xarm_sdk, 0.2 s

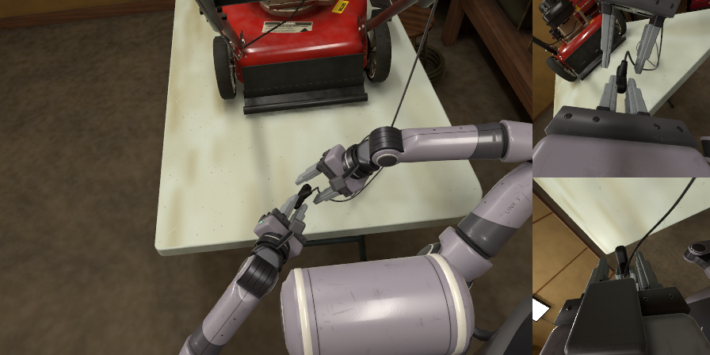R 362 -244 912, 57 37 -73, -77 -8 -64, 50. L 363 -193 903, 31 -91 -27, -77 -8 -63, 19. Camera 30 177 1676, 45 -40 -80, -75 -66 -9
right.set_servo_cartesian([361.9, -243.8, 912.4, -138.8, 13.9, -72.3])
right.set_gripper_position(451)
left.set_servo_cartesian([362.5, -193.3, 902.8, -113.2, -46.5, -143.8])
left.set_gripper_position(171)

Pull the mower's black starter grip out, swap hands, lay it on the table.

right.set_servo_cartesian([334.2, -249.9, 935.1, -138.8, 13.9, -72.3])
left.set_servo_cartesian([367.4, -192.2, 900.8, -113.6, -47.5, -143.3])
left.set_gripper_position(0)
